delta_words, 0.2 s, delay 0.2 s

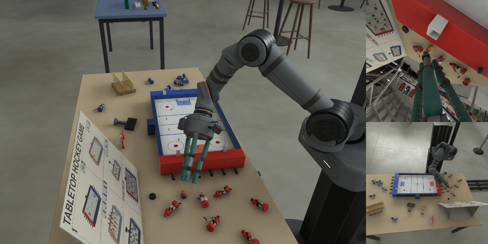R 27 678 702, -22 67 -71, 20 75 64, 29. Base. Camera 739, 1 55 83, 100 -1 0

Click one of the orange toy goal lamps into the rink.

R left 13 down 29 near 6 tipaway 0
